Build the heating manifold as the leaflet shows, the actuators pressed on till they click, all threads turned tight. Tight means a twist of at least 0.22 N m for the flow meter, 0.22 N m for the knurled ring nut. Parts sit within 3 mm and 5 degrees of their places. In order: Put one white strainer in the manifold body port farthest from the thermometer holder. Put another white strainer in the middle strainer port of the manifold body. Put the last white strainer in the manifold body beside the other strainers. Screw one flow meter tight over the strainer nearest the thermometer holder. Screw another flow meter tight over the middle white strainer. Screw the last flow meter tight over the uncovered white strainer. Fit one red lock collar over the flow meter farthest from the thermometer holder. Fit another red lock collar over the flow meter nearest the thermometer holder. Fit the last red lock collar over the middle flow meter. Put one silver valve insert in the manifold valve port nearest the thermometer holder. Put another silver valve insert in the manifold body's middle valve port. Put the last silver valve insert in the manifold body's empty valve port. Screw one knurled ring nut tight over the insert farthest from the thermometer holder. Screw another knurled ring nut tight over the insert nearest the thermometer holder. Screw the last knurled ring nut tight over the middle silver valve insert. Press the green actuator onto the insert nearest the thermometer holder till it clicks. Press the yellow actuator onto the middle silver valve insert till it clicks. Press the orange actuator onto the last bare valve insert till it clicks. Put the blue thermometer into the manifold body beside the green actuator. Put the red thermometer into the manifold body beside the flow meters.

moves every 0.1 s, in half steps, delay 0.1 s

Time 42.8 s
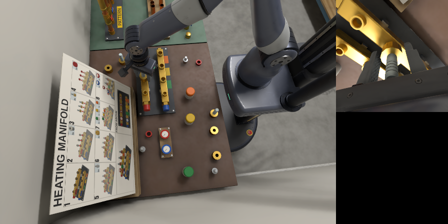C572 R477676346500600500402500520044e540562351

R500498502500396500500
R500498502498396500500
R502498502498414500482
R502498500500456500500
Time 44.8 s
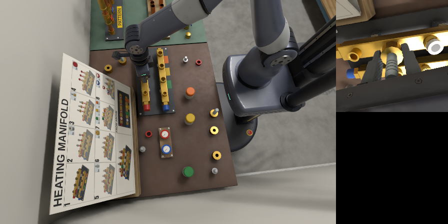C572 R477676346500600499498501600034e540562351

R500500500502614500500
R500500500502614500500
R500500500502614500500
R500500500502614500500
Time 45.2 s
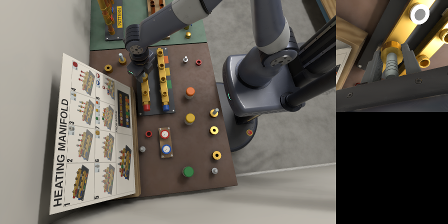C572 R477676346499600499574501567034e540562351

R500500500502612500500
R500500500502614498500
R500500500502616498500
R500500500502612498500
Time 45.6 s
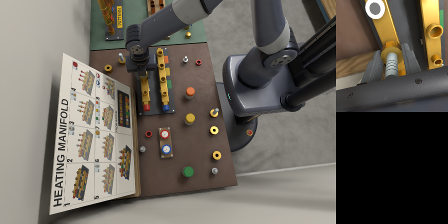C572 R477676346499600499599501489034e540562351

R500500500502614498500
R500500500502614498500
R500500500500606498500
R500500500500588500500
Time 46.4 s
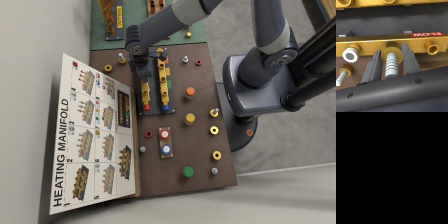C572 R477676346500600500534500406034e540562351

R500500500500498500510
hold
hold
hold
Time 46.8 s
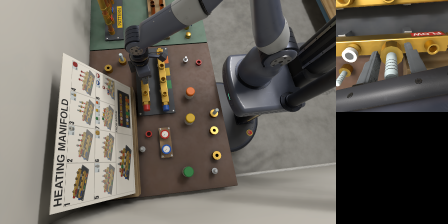C572 R476676346500600500535500406044e540562351

R502498502500496500500
R502498502500460500500
R502498500500418500500
R502498500500396500500
R502498502500392500500
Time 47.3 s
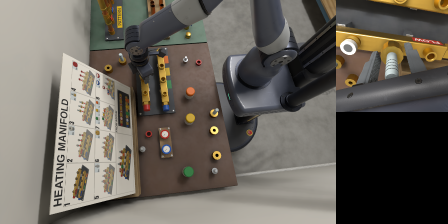C572 R477676346500600500568500427044e540562351

R502498502498388500500
R502500502498390500500
R500500500500390500500
R500500500500392500500
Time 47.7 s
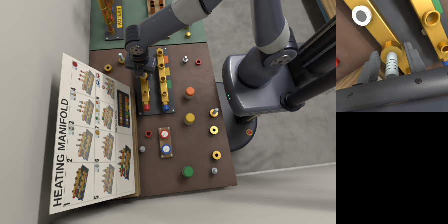C572 R477676346499600500600501500044e540562351

R502498500500392498500
R502498502500392500500
R502498502500392500500
R502498502500392500500
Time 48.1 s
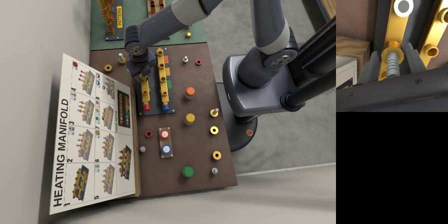C572 R477676346499600500570500572044e540562351

R502498500500390500500
R502500500498388500500
R502500500500390498500
R500500502500390498500
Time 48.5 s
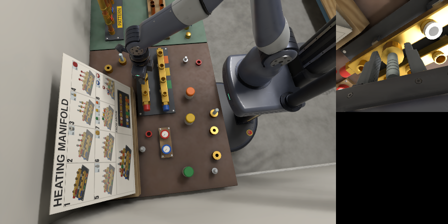C572 R477676346500600500495500600044e540562351

R500498500500392500500
R502498502498392500500
R502498502498392500500
R502498502500390500500
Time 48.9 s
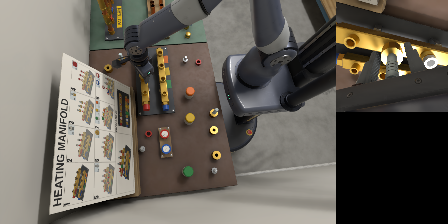C572 R477676346500600500424500565044e540562351

R502498500500392500500
R502498500500392500500
R500500500500406500500
R502500500500424500482
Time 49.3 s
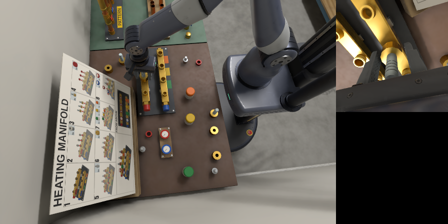C572 R477676346500600500400500492044e540562351

R502500502500456500500
R502498502
hold
R500498502500504500500
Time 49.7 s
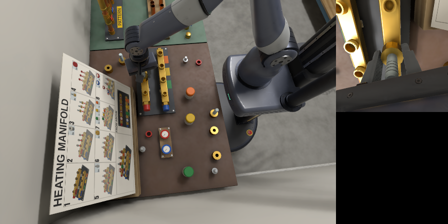C572 R477676346500600500406500466035e540562351

R500498502500540502491
R500498502500584502500
R500498502500604502500
R500498502500608502500
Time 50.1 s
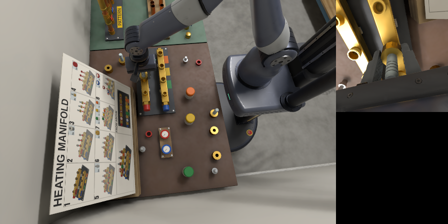C572 R477676346500600500400500505034e540562351

R500498502500610502500
R500498502502610502500
R500498502502610502500
R502498502502608502500
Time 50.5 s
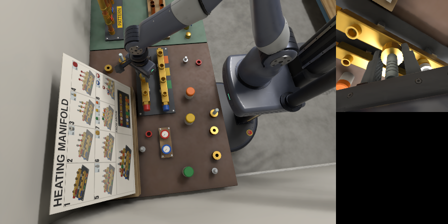C572 R477676346500600499435501576034e540562351

R502498502502608500500
R502498500502610500500
R502498500502610500500
R502498500502610500500
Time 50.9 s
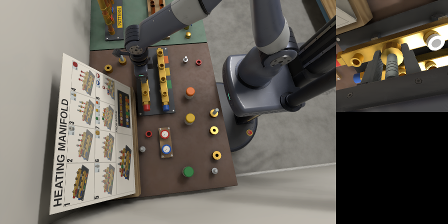C572 R477676346500600499510501599034e540562351

R502498500502610500500
R502498500502610500500
R502498500502608498500
R502498500502608498500
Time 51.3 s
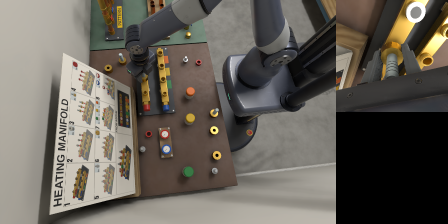C572 R477676346499600499579501561034e540562351

R502498498502610498500
R502498498502612498500
R500498498502608498500
R500498498500610498500
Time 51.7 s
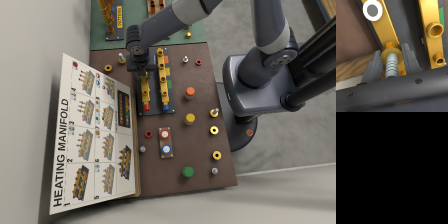C572 R477676346499600500599501484034e540562351

R500498498500608498500
R500498498500606498500
R500498498500592500500
R500498498500572500500
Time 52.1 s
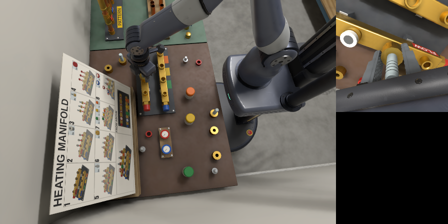C572 R477676346500600500558500419034e540562351

R498498498500544500500
hold
R498498500500502500500
hold
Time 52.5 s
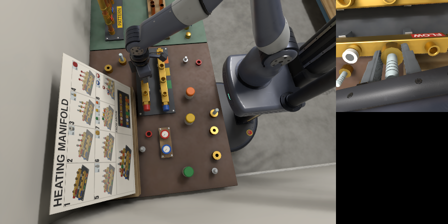C572 R477677346500600500534500406034e540562351

R498498500500500500510
hold
hold
hold
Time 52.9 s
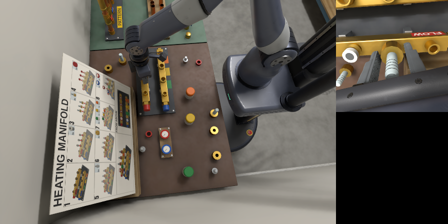C572 R476676346500600500534500406044e540562351

R502498500500494500500
R502498500500458500500
R502498500500418500500
R502500502500396500500
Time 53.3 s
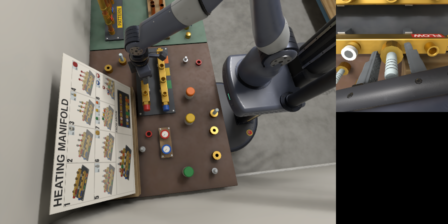C572 R476676346500600500553500415044e540562351

R502500502498392500500
R502498502498392498500
R502498500500392500500
R502500500500390500500
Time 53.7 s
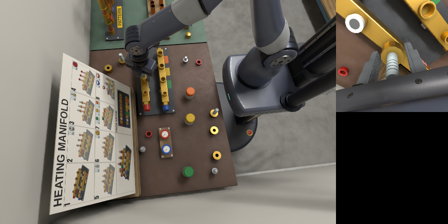C572 R476676346500600500598500480044e540562351

R502498500500392500500
R500498502500390500500
R502498502500392500500
R502500502498392500500
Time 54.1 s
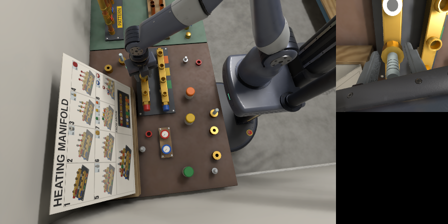C572 R476676346499600500582500558044e540562351

R502500500498392498500
R502498500500390500500
R502498500500390500500
R502498502500392500500
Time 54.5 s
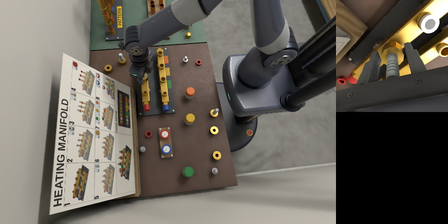C572 R477676346500600500514500599044e540562351

R500500502500394500500
R500498500500392500500
R502498500500392500500
R502498502500390500500
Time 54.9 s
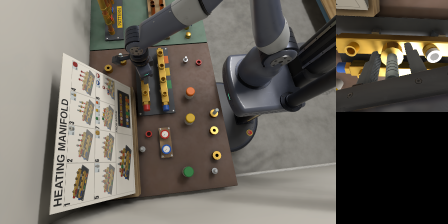C572 R476676346500600500439500579044e540562351

R502500502500390500500
R502500500500392500500
R502498500500392498500
R500498502500408500500
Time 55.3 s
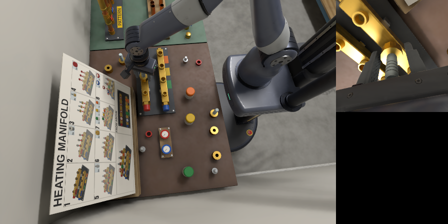C572 R477677346500600500401500510044e540562351

R500498502498426500482
R502498502498458500500
R502498500500484500500
hold
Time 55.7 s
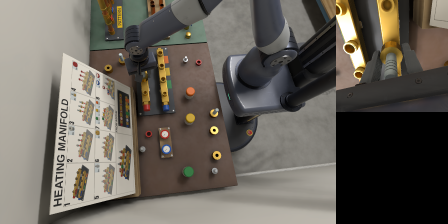C572 R477676346500600500406500466035e540562351

R500500500500506500500
R500500500500542500491
R500500500500584500500
R500500500502606500500
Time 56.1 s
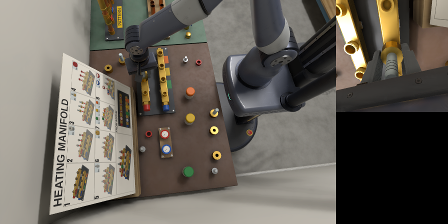C572 R477676346500600500401500485034e540562351

R500500500502612500500
R500500500502612500500
R500500500502614500500
R500500500502612500500
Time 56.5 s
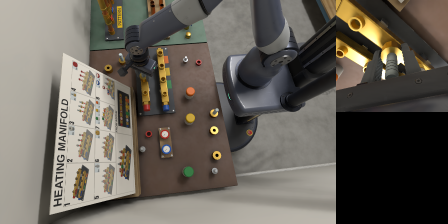C572 R477676346500600500421500561034e540562351

R500500500502612500500
R500500500502612502500
R500500500502612502500
R500500500502610500500
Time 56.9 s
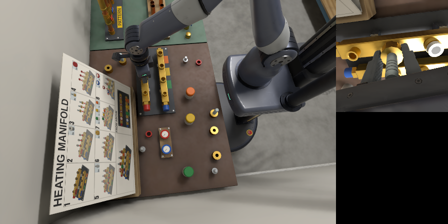C572 R477676346500600499491501600034e540562351

R500500500502612500500
R500500500502612500500
R500500500502612500500
R500500500502610500500
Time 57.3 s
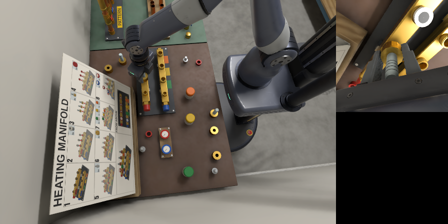C572 R477677346500600499566501575034e540562351

R500500500502614500500
R500500500502612498500
R500500500502610498500
R500500500502602498500
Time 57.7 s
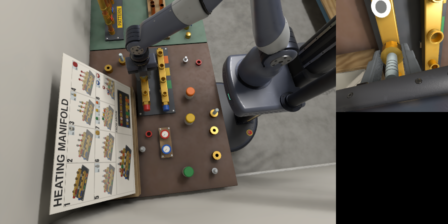C572 R477677346499600499600501502034e540562351

R500500500502594498500
R500500500502574498500
R500500500500554500500
R500500500500534500500
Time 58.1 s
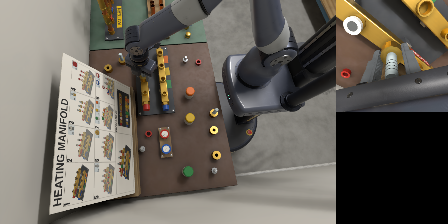C572 R477677346500600500585500448035e540562351

hold
R502500502500508500500
hold
R502500502500506500512
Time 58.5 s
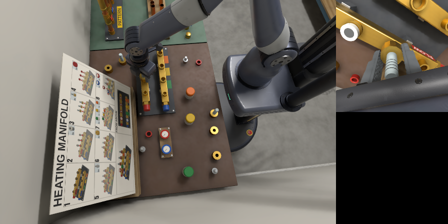C572 R477677346500600500580500440035e540562351

hold
hold
hold
hold
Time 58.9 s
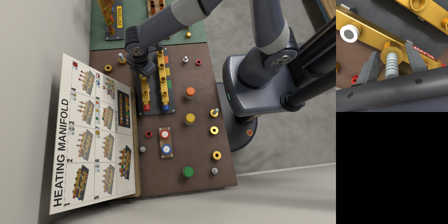C572 R477677346500600500579500439047e540562351

hold
R500482500
R502460500500498500500
R504428500498490502500
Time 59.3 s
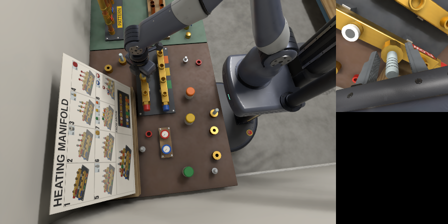C572 R477673346500600500579500439047e542561351

R508404498498480500500
R520390493500466500500
R535392486500452500500
R563426477500444500500
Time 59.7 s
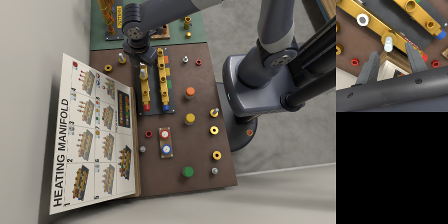C572 R481651344499600500592501460047e555552351

R584470468500440498500
R600506459500430498500
R606526457500424500507
R612536456500418500500
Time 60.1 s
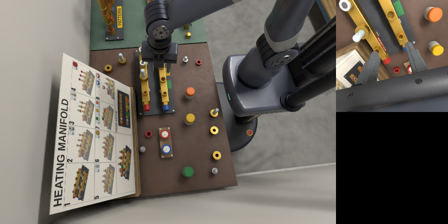C572 R501650336499600500599501510047e571545350

R608538456500418498500
R610542456500416498500
R606542459498420498500
R606546459498422498500
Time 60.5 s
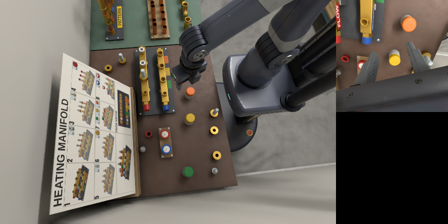C572 R525659326500600500575500566054e582543349

R604548459500428500500
R604552457500434500500
R598554459498444498500
R580554468498460498500
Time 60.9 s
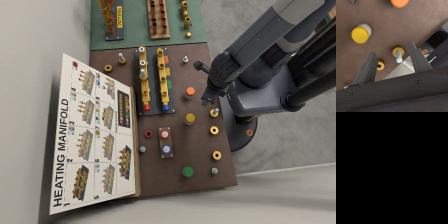C572 R547670317499600500535500594054e586542346

R563554475500474498500
R535544486
R516532493
R504516500498500500500
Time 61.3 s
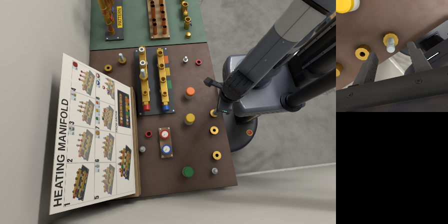C572 R556680314500600501524499597054e581544338

R502504500
hold
hold
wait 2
R498500502
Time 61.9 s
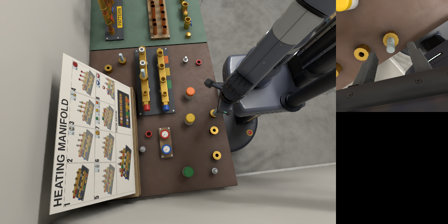C572 R556681313500600500523500597054e580544337

R496500502
hold
hold
hold
R502514500500496500500
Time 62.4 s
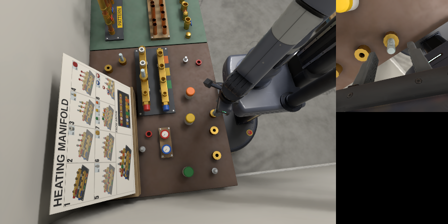C572 R556681313500600500523500597054e580545337

R504530498500492500500
R504550496500488500500
R502562496498490500500
R502558498498494500500
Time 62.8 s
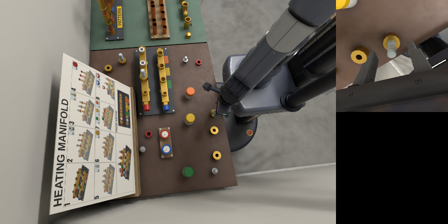C572 R556689313500600500517500599054e570550327

R502546502500498500500
R500530502
R500520502500500500472
R500510502
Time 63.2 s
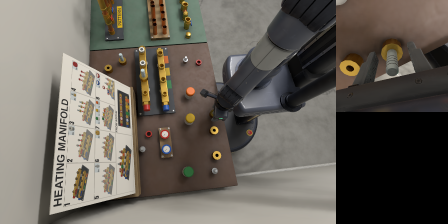C572 R556698312500600500515500599054e563556319

R500506500
hold
hold
R500502502
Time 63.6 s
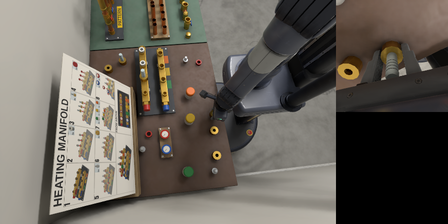C572 R556699312500600500515500599034e562556319

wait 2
R500486502
R498466502500498500500
R492436506500484500500
R479416515500468500500
